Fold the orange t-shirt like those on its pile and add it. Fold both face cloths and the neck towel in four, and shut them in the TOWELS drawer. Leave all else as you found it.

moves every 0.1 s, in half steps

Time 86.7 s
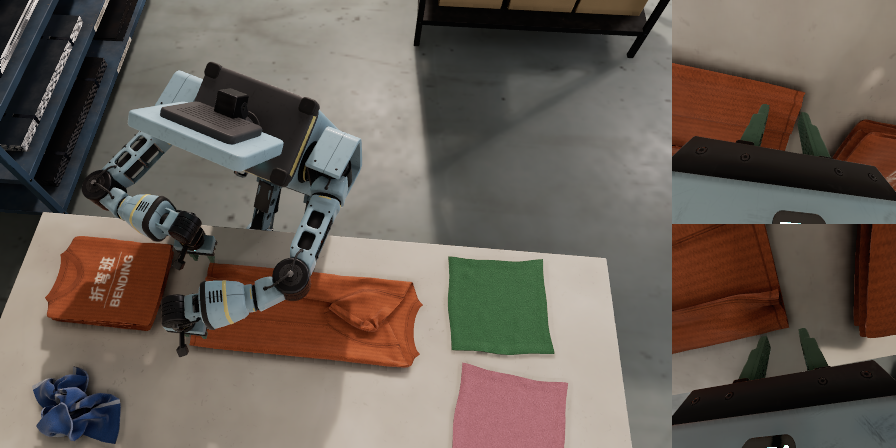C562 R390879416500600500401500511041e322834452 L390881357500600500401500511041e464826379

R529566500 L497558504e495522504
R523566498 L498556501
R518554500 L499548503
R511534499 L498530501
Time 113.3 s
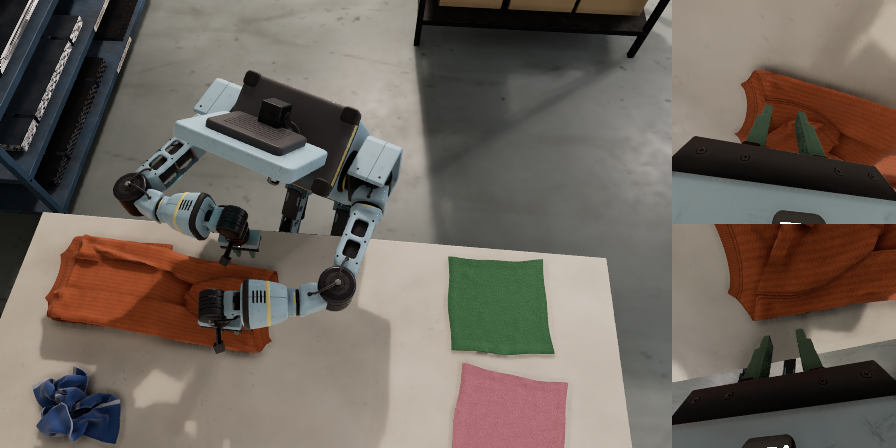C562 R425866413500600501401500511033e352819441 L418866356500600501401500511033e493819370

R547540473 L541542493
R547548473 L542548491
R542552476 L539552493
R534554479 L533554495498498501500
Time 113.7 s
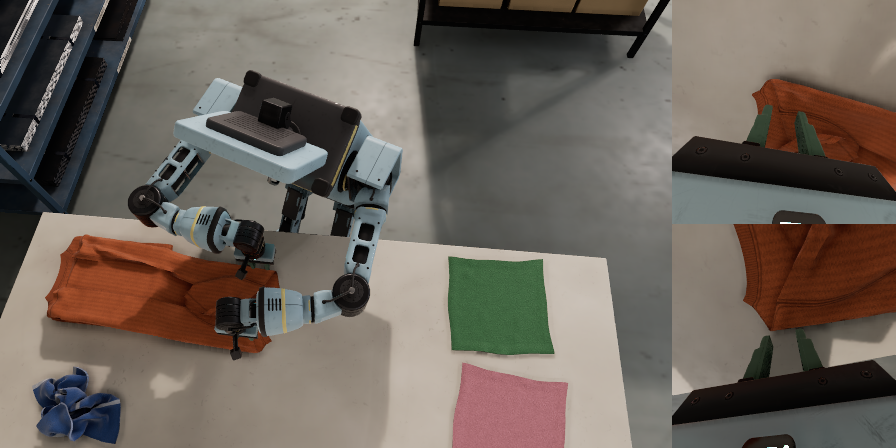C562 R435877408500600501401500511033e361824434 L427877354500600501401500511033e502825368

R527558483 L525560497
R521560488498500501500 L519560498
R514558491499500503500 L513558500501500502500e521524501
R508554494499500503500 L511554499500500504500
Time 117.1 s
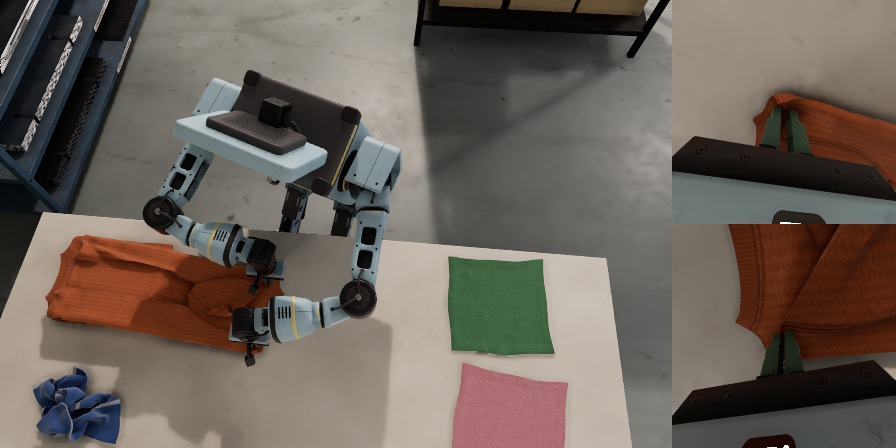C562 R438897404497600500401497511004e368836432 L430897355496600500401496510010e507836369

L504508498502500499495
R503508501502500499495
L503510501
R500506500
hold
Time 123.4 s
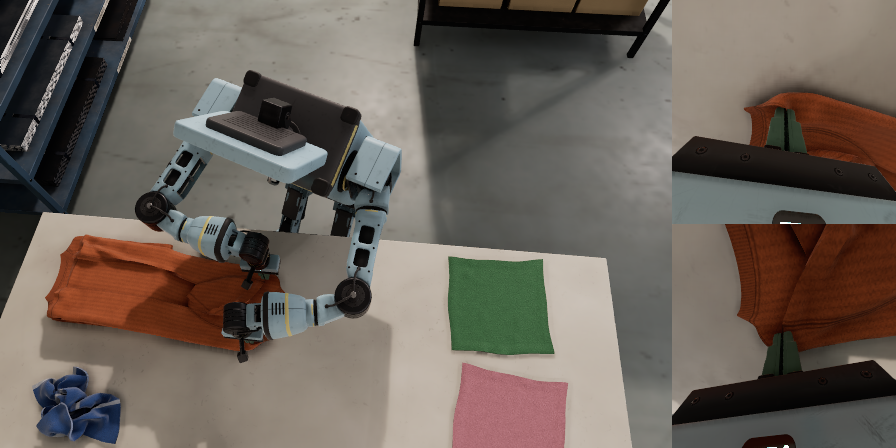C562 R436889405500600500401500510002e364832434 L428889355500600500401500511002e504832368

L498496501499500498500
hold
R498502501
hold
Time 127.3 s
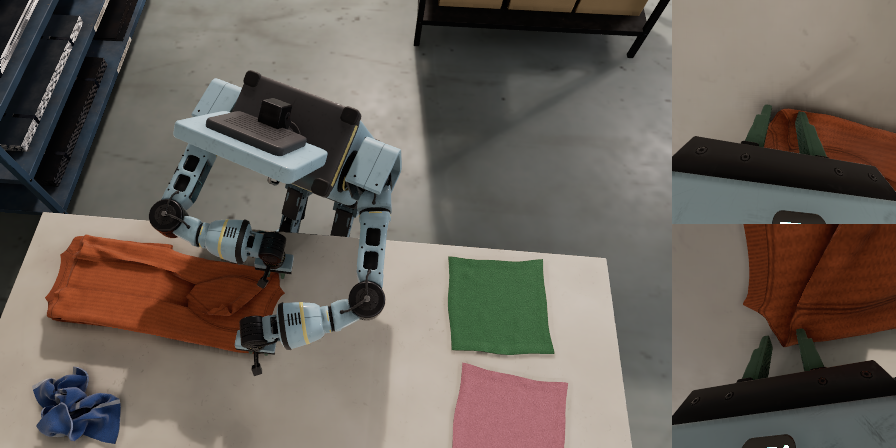C562 R443895409491600501401491510035e373834429 L434895348492600501401492511035e513837368

R500504500 L500506500
R500506500 L498508501
R497508499 L498508501
R498508501 L500508500
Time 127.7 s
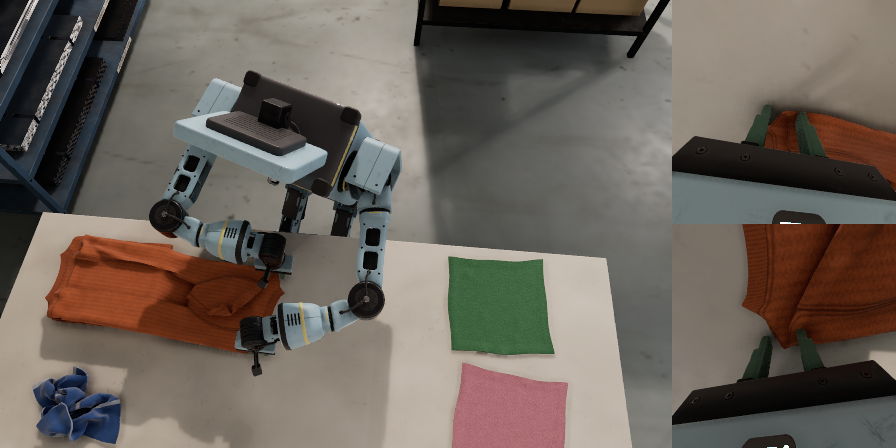C562 R442897409491600501401491510035e373835429 L433897349492600501401492510035e512837368

R500508500 L500508500
R500506500 L500508500
R500506500 L500508500
R500508500 L500508500
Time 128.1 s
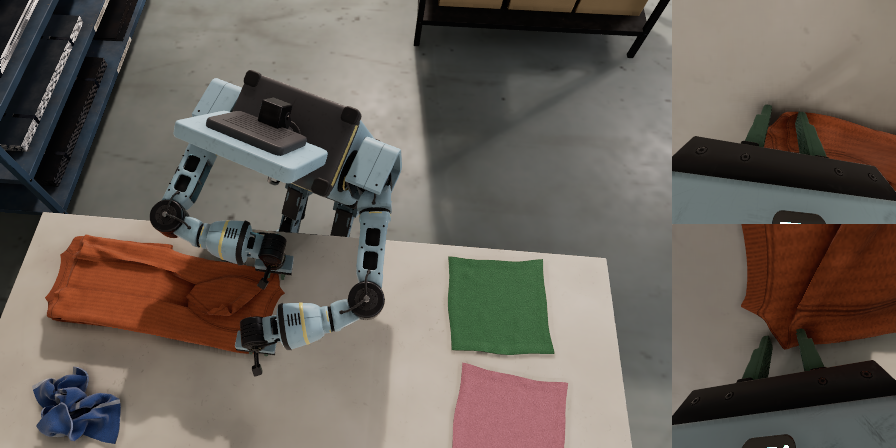C562 R443897409491600500401491510035e373835430 L433897349492600501401492511035e512838368

hold
L500510500
hold
R498506501499500498493 L500508500500500500493
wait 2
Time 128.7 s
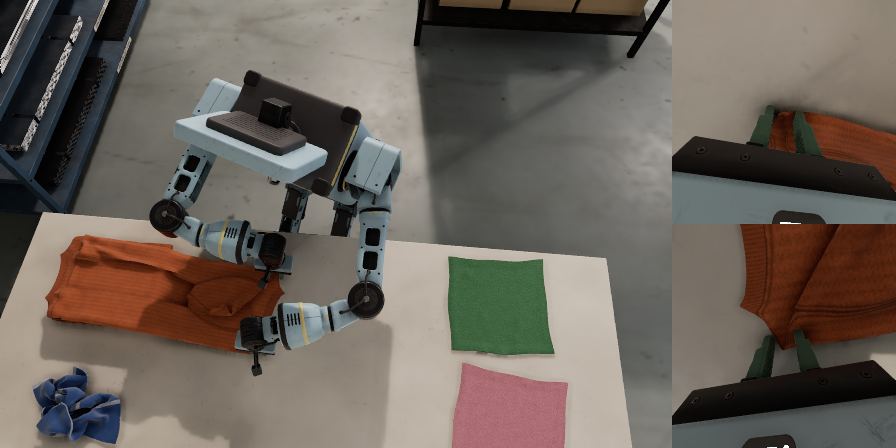C562 R442897409491600500401491510028e373835430 L433897349491600500401491511028e512838368

R502506499
hold
R502506499502500499497
R502506499502500499509
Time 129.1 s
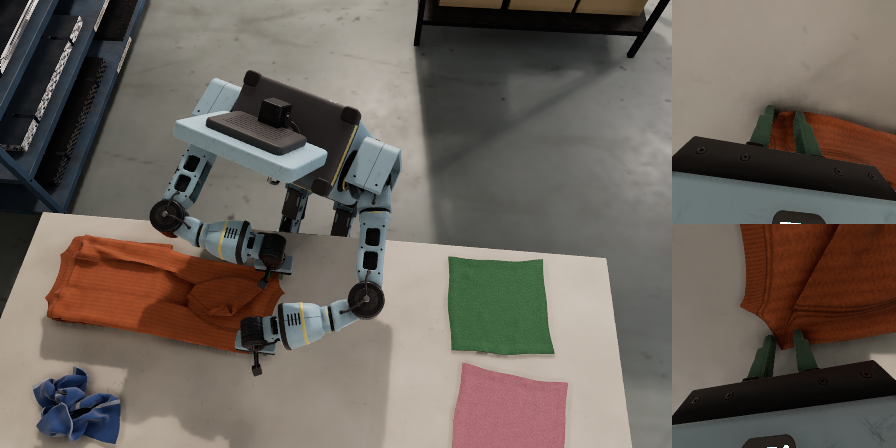C562 R442897409491600501401491510026e373835430 L433897349491600500401491511028e512838368

R502506499499500498500
R500506500499500498490 L502508499502500499490
R500506500499500498490 L502508499502500499490
hold
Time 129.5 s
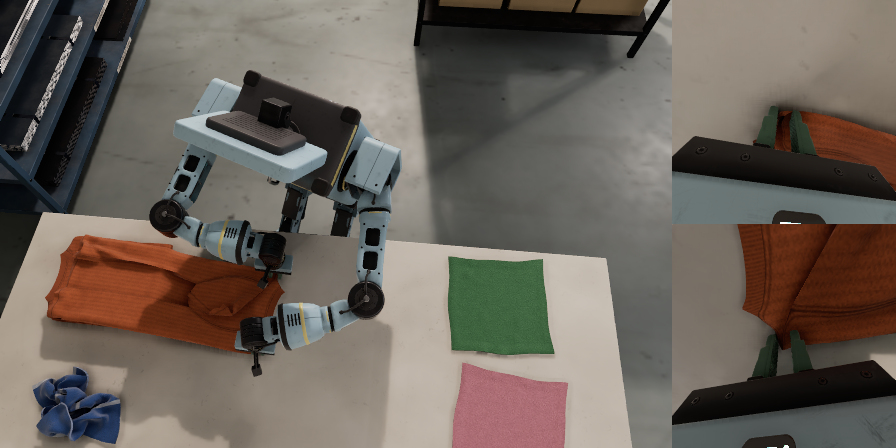C562 R442897409491600500401491510018e373835430 L433897349491600501401491511018e512838368

L504510500499500498503
R500508500502502499493 L504510500499500498493
L504510498501500497490
R502506499499500498500 L504510498
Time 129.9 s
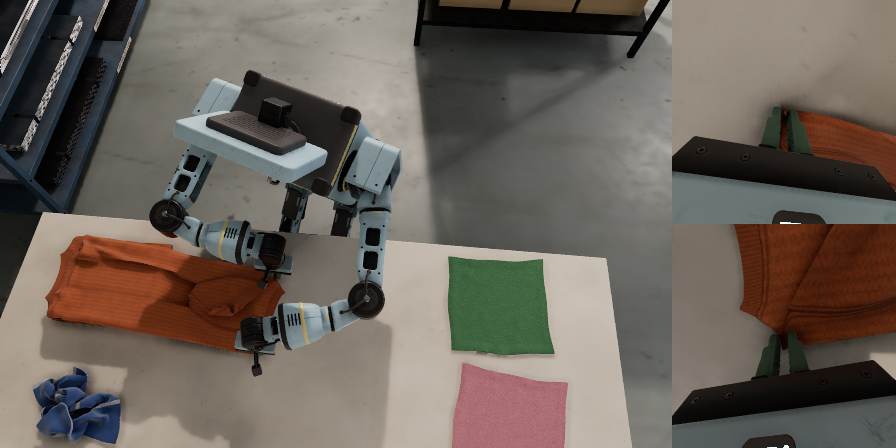C562 R442897409491600501401491511012e373835430 L433897349491600501401491511011e512838368

L504508498499500498503
R500506500500500500494 L504508498499500498495
R500506500500500500494 L504510498499500498493
hold
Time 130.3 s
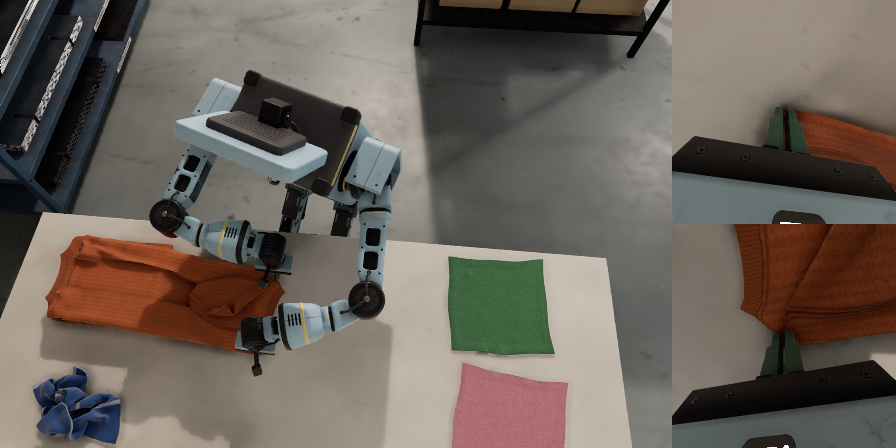C562 R442897409491600500401491511005e373835430 L433897349491600501401491511005e513838368

L502508499
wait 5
L502510499
hold
L502508499
R500508500502500499500
hold
R500506500
L502510499
hold
hold
R500508500 L502508499
hold
hold
hold
R500506500 L502510499
hold
hold
L502508499
R500508500
hold
hold
L502510499
R500506500
hold
L502508499
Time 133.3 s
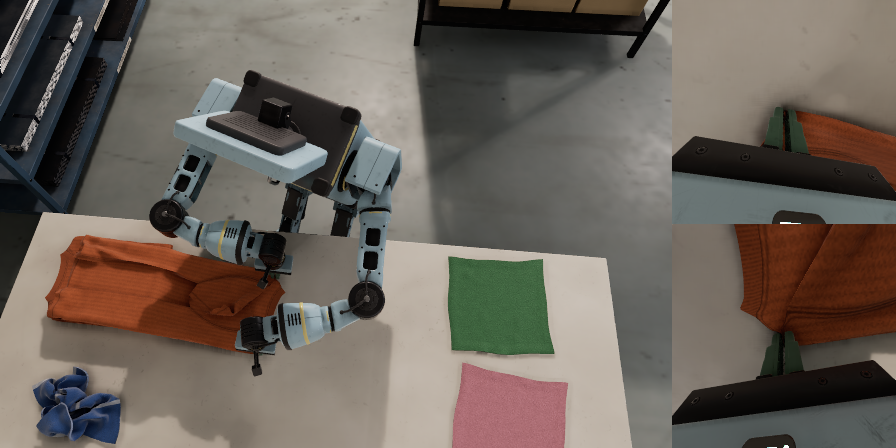C562 R442897409491600500401491511005e373835430 L433897349491600501401491511005e512838368

R500508500
hold
hold
R500506500 L502510499
hold
hold
R500508500 L502508499
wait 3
R500506500 L502510499
hold
hold
L502508499
R500508500
hold
hold
L502510499
R500506500
hold
hold
R498502501501500497500 L500504500501500497500
R495496503500500496500 L496498502500500496500
R489488505499500494500 L490490503501500493500
R486478507500500491500 L487480504500498491500
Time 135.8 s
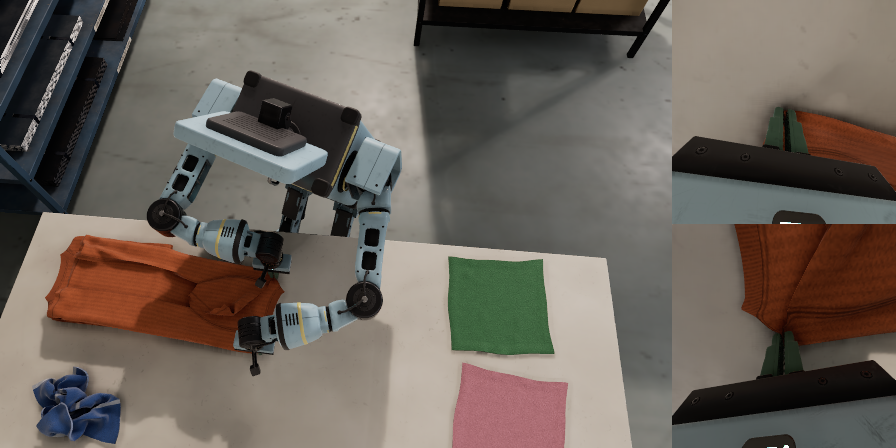C562 R441896410494600500401494510004e370835431 L432896349494600501401494511005e510837368

R481472507499500489500 L485472505499498489500
R479470508500500491500 L482468504499500489500
R478468509501500493500 L480466505
R475468508501500497500 L478468506499500498500
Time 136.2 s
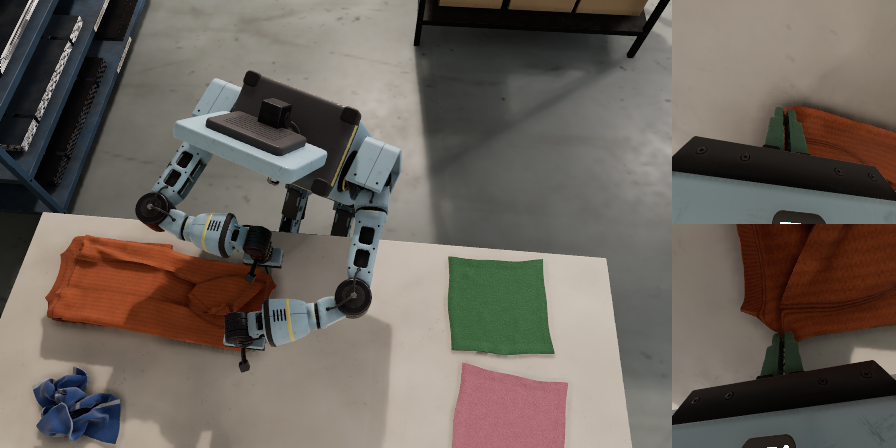C562 R437889411501600500401501511004e363832434 L428890350500600501401500510005e503833369

R474468506 L478468504
R475468508 L476468505
R475468508 L478468506
R475468508 L477468507
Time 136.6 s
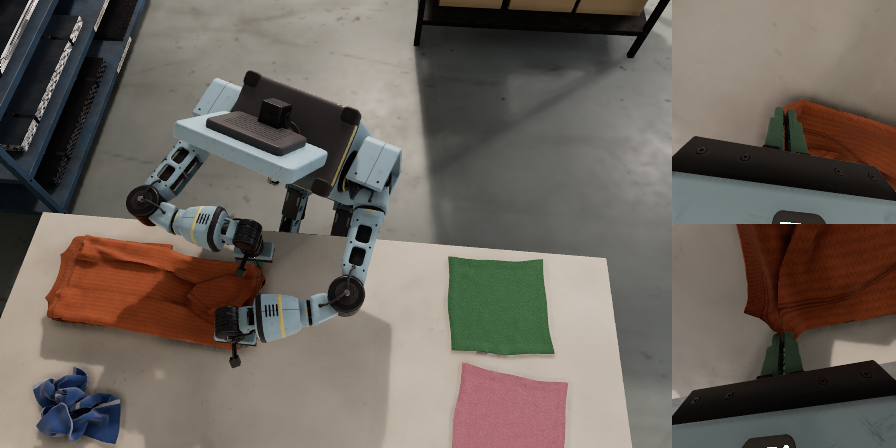C562 R431882413501600500401501511004e357828437 L423882351500600500401500510005e498830369

R475468508 L476468505
R475468508 L477468507
R474468506 L478468504e476476505
R475470508 L478470504
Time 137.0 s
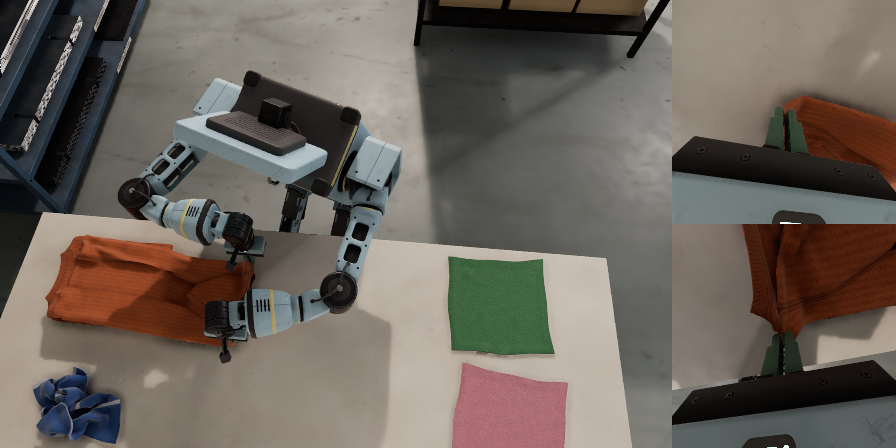C562 R426875414501600500401501511004e352824441 L418875352500600500401500510005e493826370

R474468506 L476468505
R474470506 L475468508
R474468506 L476468505
R475470508 L476470505
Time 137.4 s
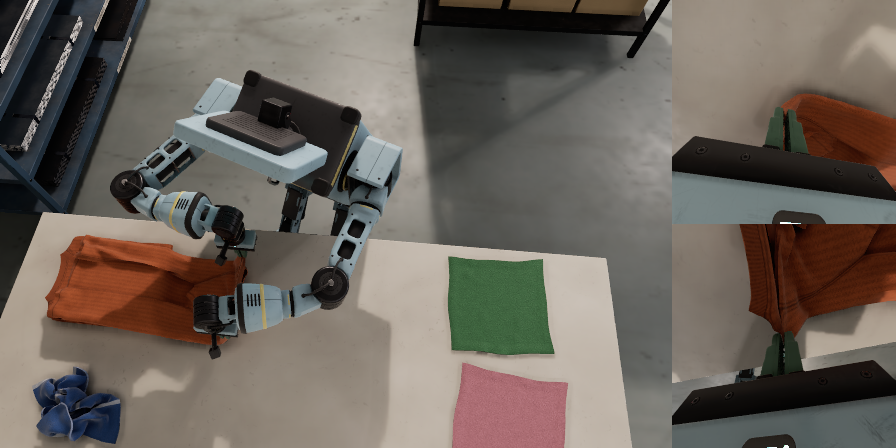C562 R420868416501600500401501511004e348820444 L413868354500600500401500510005e488822372

R477472507 L478472506
R479476503 L480476505
R486482502 L484482503
R490488503 L490488503
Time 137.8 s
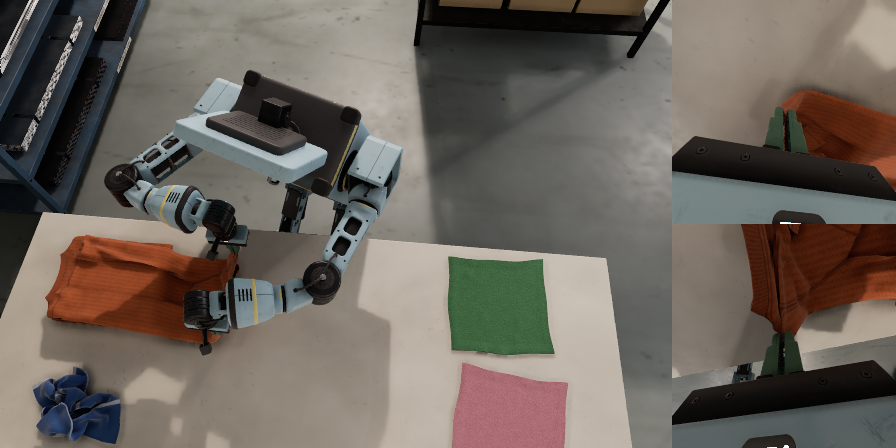C562 R415863417501600500401501511004e345818448 L409863355500600500401500510005e483819374

R494494501
L498498501
R500500500
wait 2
R502500499 L502500499
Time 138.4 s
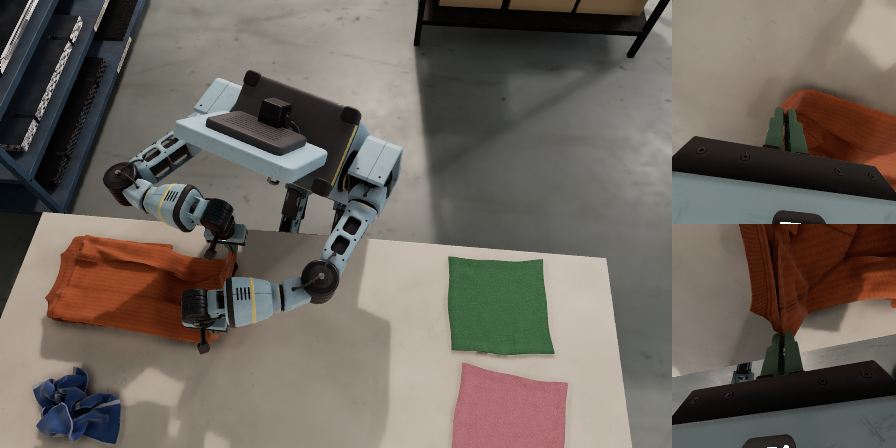C562 R415862417501600500401501511004e344817448 L408862355500600500401500510005e482818375

R504500500 L505500497 B501498500
R508500498 L510502497 B501496500
R510500497 L510502497 B501494500
R514500498 L513500498 B502493500
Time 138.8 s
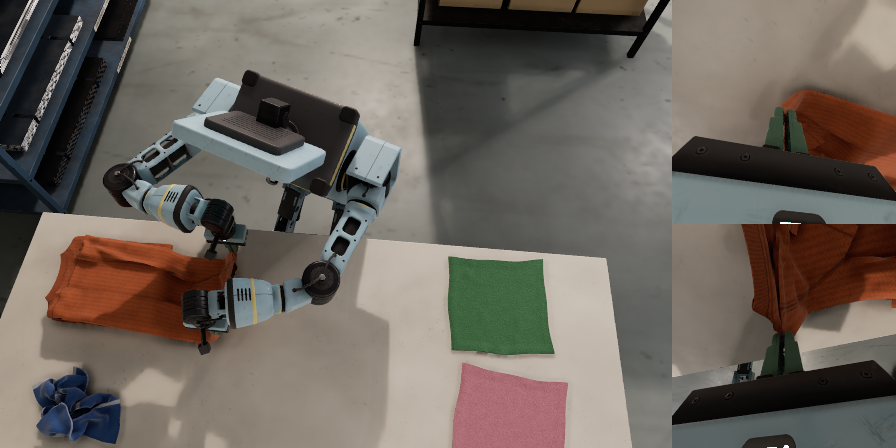C562 R415862417501600500401501511004e344817447 L408862355500600500401500510005e482819374

R519500498 L519498498 B502491500
R520500495 L522500494 B503490500
R522500494 L522502496 B503489500
R524500495 L524500495 B503488500
